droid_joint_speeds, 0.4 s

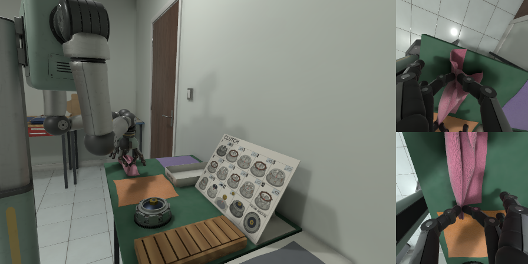R joints 5 -3 -55 93 16 -98 55, 342 90 66, 0 0 -100, 96 -26 0, 0, tips 0 -10 144, 23 78 145, 0 8 145, -23 77 145. L joints -8 -9 18 108 -33 -100 -167, 397 269 63, 0 -1 -100, 100 1 0, 1, tips 0 -1 143, 23 -78 145, 0 -20 146, -23 -77 145. Torso joints 905. Base. Camera -93 -880 458, 68 71 -19, 73 -68 7

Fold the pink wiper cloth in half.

[-0.04, 0.01, -0.05, -0.07, 0.02, 0.10, 0.04, 1.00, 0.000, 0.000, 0.000, 0.000, 0.000, 0.000, 0.000, 0.000, 0.000, 0.000, 0.000, 0.000, -0.08, 0.02, 0.04, -0.04, -0.13, 0.12, 0.09, 1.00, 0.000, 0.000, 0.000, 0.000, 0.000, 0.000, 0.000, 0.000, 0.000, 0.000, 0.000, 0.000, -0.001, 0.000, 0.000, 0.000]
